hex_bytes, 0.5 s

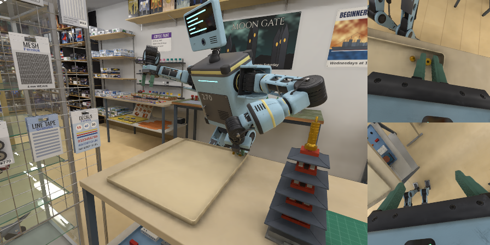R -238 72 1241, -14 98 -11, -58 1 81, 110. L 289 364 852, 35 76 54, 84 0 -54, 14. Base. Camera 386, 1 25 97, 100 -3 0

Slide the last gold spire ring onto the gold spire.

8008008008008008000008B28E14E369777A9C2FFF800800800
